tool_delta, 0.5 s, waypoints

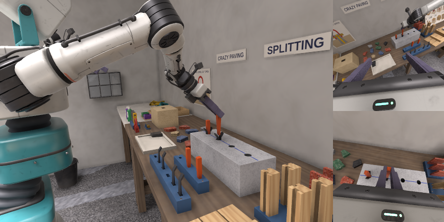R 204 178 803, 67 71 21, 29 0 -96, 13. L -314 -34 982, 81 59 3, 0 5 -100, 128. Base. Camera 399, -1 19 98, 100 7 0

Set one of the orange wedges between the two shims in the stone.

R460501540500499500496 L500500499500500500500 B501500500
